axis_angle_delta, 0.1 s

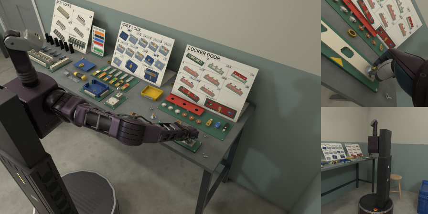R 393 -558 832, 10 -10 -99, 99 -8 11, 5, tips 13 27 104, 13 51 105, 6 38 52, -9 36 47, -18 35 43. Base. Camera -366 -856 1803, 62 38 -68, 52 -85 0

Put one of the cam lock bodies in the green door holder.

position: 0.0 -0.1 -0.3; rotation: 0.73 0.69 0.00 4.7; gripper: 0.0; thumb: 0.1 0.9 -0.3; index: 0.2 -0.9 -0.3; middle: 0.0 0.0 0.0; ring: 0.0 0.0 0.0; little: 0.0 0.0 0.0
base: 0.0 0.0 0.0
